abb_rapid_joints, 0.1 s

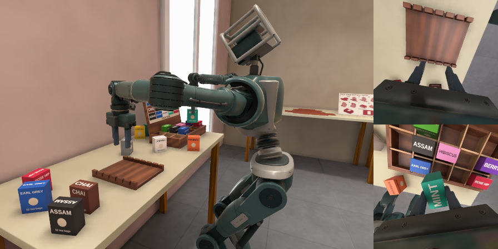R joints 113 57 -103 111 -76 91 26, 419 -248 198, 0 1 -100, 45 -89 -1, 43. L joints 112 68 -111 98 -82 87 -66, 451 377 152, 1 -1 -100, -100 8 -1, 51. Torso joints 347. Base. Camera -94 975 405, 40 -89 -22, -91 -42 2
T_ROB_R: MoveAbsJ [113.2,56.9,-102.8,111.2,-75.8,91.3,26.1], vmax, fine, tool0;
T_ROB_R: g_MoveTo 42.9;
T_ROB_L: MoveAbsJ [112.1,67.6,-111.2,98.5,-81.7,87.5,-65.5], vmax, fine, tool0;
T_ROB_L: g_MoveTo 50.9;
Set_torso [347.1];
Set_base [0.0,0.0,0.0];

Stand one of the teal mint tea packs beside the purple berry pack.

T_ROB_R: MoveAbsJ [113.6,57.2,-103.9,108.2,-76.3,91.3,32.1], vmax, fine, tool0;
T_ROB_R: g_MoveTo 41.9;
T_ROB_L: MoveAbsJ [112.0,67.7,-111.2,98.5,-81.7,87.4,-65.5], vmax, fine, tool0;
Set_base [-0.1,-0.1,0.0];
